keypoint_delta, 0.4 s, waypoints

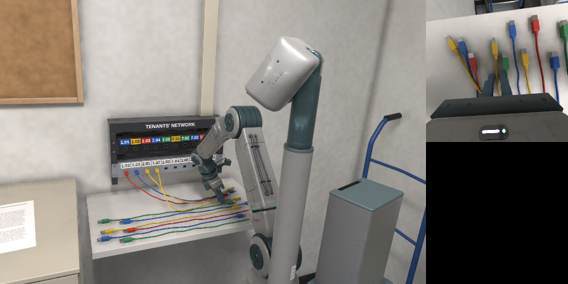R 66 642 1267, 40 91 15, 36 0 -93, 14. Base. Camera 660, 2 30 96, 100 -5 0

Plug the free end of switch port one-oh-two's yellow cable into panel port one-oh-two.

R500503501505501487495501512 B500500500
